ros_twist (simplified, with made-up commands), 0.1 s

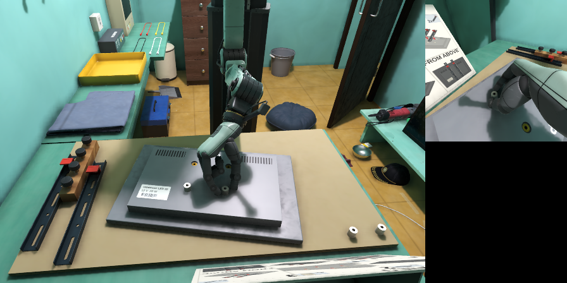R 664 74 74, 49 31 -82, 53 -85 0, 13, tips 20 33 149, 20 79 150, 8 52 81, -14 49 74. Base. Camera 1128 142 595, -76 -16 -62, -20 98 -1

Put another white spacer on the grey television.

twist: {linear: {x: -0.008, y: 0.006, z: 0.039}, angular: {x: 0.00, y: 0.00, z: 0.00}}
gripper: {position: 0.014}
thumb: {thumb_x: 0.000, thumb_y: 0.000, thumb_z: 0.000}
index: {index_x: 0.000, index_y: 0.000, index_z: 0.000}
middle: {middle_x: 0.000, middle_y: 0.016, middle_z: -0.003}
ring: {ring_x: 0.000, ring_y: -0.010, ring_z: 0.011}
cmd_vel: {linear: {x: 0.000, y: 0.000}, angular: {z: 0.00}}
